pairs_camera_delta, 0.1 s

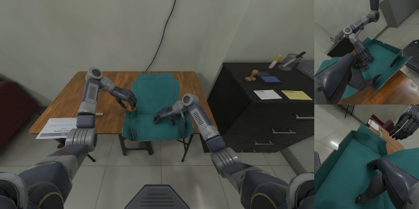R 47 121 730, -4 70 72, -99 -12 5, 96, tips 15 -13 122, 21 106 124, 4 106 125, -13 107 121, -28 105 102. L -167 16 671, 17 68 71, -97 -2 24, 30, tips 15 -24 125, 21 -69 126, 4 -69 125, -13 -70 121, -27 -72 109. Base. Head 0 48. Camera 639, 0 -67 -74

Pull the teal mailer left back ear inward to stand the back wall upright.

R: position x=+0 y=+8 z=+7 rotation rx=-0.7 ry=+0.1 rz=+0.0 grip=-7 thumb thumb_x=-2 thumb_y=+5 thumb_z=+1 index index_x=-1 index_y=+0 index_z=+1 middle middle_x=-1 middle_y=-5 middle_z=+1 ring ring_x=+0 ring_y=+0 ring_z=+0 little little_x=+0 little_y=-1 little_z=+1 | L: position x=+0 y=+0 z=+1 rotation rx=+0.0 ry=-0.1 rz=+0.0 grip=-1 thumb thumb_x=+0 thumb_y=+0 thumb_z=+0 index index_x=+0 index_y=+0 index_z=+0 middle middle_x=+0 middle_y=+0 middle_z=+0 ring ring_x=+0 ring_y=+0 ring_z=+0 little little_x=+0 little_y=+0 little_z=+0 | head pan=-0.1 tilt=+0.0
